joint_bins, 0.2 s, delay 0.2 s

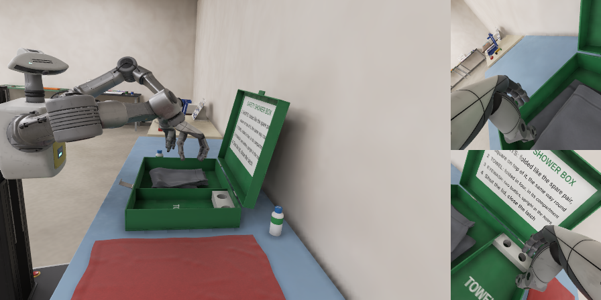R joints 89 84 -76 127 72 -70 69, 618 -294 253, 0 0 -100, 100 -1 0, 49, tips 13 18 134, 25 83 136, 7 83 135, -11 84 132. L joints 123 40 -123 92 -78 79 -49, 611 144 165, -1 -5 -100, -35 -94 5, 53, tips 13 -16 134, 25 -85 135, 7 -86 135, -12 -86 131. Torso joints 625. Base. Camera 379 -1253 557, 35 90 -26, 94 -34 8

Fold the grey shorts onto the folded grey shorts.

128 128 128 128 128 128 128 120 128 128 128 128 128 128 128 128 128 128 128 128 124 119 125 125 135 126 143 132 128 128 128 128 128 128 128 128 128 128 128 128 128 128 128 128
